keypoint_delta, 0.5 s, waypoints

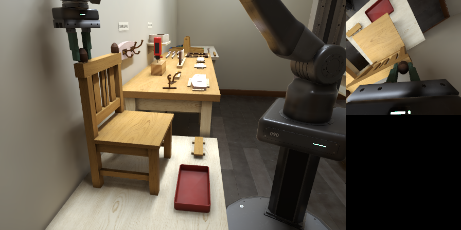R -253 89 675, 0 100 0, -55 0 -84, 27. Base. Camera 531, 0 37 93, 100 -1 0

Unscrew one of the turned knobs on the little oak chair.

R501500500455500493544500508 B500500500
